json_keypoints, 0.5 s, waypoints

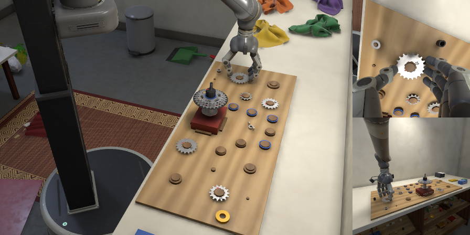R 660 -35 50, 0 0 -100, 94 -34 0, 65, tips 0 -45 176, 30 43 178, 0 43 178, -30 43 178. Base. Camera 22 -1268 924, 21 74 -64, 96 -28 -1
{"arm": {"points": [659.8, -34.3, 170.5, 620.4, -20.5, 50.2, 700.2, -49.0, 50.7], "thumb": [0.0, -45.3, 175.8], "index": [30.3, 42.6, 178.1], "middle": [0.0, 42.7, 178.2], "ring": [-30.3, 43.2, 178.0]}, "base": [0.0, 0.0, 0.000]}

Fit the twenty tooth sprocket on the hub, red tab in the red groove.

{"arm": {"points": [661.0, -34.7, 160.2, 622.7, -21.4, 40.3, 698.8, -48.2, 40.2], "thumb": [0.0, -41.3, 175.8], "index": [30.3, 38.6, 178.1], "middle": [0.0, 38.9, 178.1], "ring": [-30.3, 39.2, 178.0]}}
